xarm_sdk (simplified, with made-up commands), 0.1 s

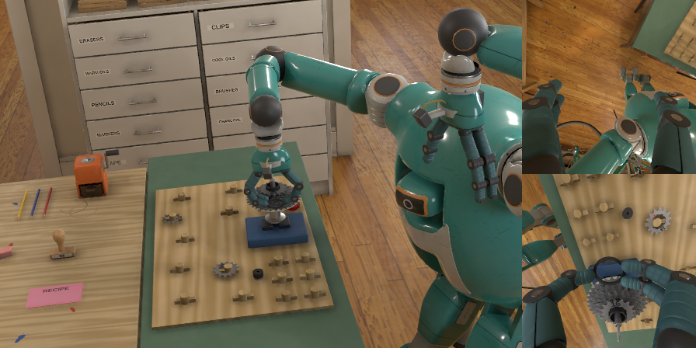R 378 -235 159, -1 4 -100, 88 -48 -3, 33, tips 0 -27 130, 12 23 131, -12 23 130. L 302 320 470, 0 0 -100, 0 -100 0, 126, tips 0 75 145, 12 -74 147, -12 -74 147. Base. Camera 1024 1226 1092, -34 -81 -47, -90 42 -7
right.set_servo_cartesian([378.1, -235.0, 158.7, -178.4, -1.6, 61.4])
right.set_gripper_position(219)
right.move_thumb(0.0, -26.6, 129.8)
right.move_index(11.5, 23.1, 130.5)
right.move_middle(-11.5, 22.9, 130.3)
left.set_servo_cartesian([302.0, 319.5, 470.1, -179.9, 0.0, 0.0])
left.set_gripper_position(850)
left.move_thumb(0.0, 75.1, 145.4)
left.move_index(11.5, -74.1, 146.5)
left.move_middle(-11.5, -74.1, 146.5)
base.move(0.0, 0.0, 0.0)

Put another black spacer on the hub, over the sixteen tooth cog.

right.set_servo_cartesian([365.5, -266.0, 201.7, -178.5, -1.0, 61.5])
right.set_gripper_position(118)
right.move_thumb(0.0, -20.6, 126.8)
right.move_index(11.5, 18.2, 128.5)
right.move_middle(-11.5, 19.6, 129.4)
left.set_servo_cartesian([302.2, 319.8, 470.0, -179.9, -0.1, 0.0])
base.move(-0.1, -0.2, 0.0)
